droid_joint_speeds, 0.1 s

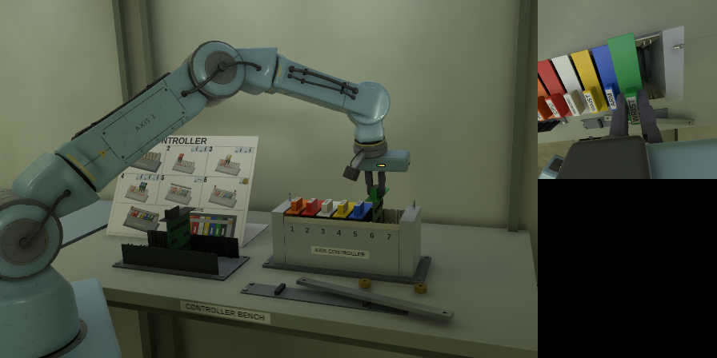R joints -15 55 -19 58 10 70 -72, 756 121 186, 19 19 -96, 71 -71 0, 13. Torso joints 582. Camera 124 -851 482, 36 90 -23, 92 -38 -5

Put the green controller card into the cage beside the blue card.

[0.02, 0.16, 0.06, 0.04, 0.11, -0.24, 0.03, 1.00, 0.003]
